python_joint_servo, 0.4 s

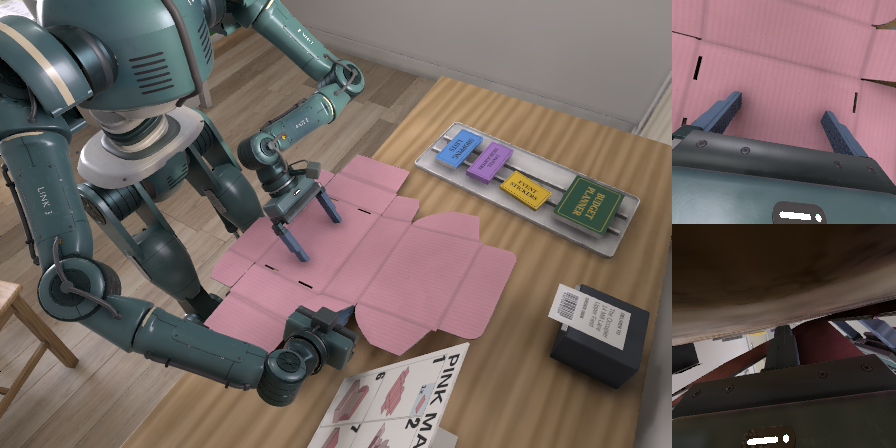R joints 53 32 -67 53 133 -68 80, 541 -120 19, -2 91 -42, -100 -2 -1, 0. L joints 49 17 -87 113 11 -96 88, 409 -1 21, 63 -1 -77, -2 -100 0, 109. Torso joints 387. Base. Camera 753 -505 744, -34 57 -75, 85 52 0
right.servo_j([0.917, 0.566, -1.164, 0.927, 2.327, -1.181, 1.404])
right.gripper.move(0.000)
left.servo_j([0.852, 0.298, -1.522, 1.974, 0.184, -1.673, 1.530])
left.gripper.move(0.109)
torso.move(0.387)
base.move(0.000, 0.000, 0.000)

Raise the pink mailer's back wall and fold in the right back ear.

right.servo_j([0.932, 0.623, -1.153, 1.055, 2.310, -1.191, 1.416])
left.servo_j([0.844, 0.299, -1.527, 1.950, 0.193, -1.651, 1.527])
left.gripper.move(0.110)
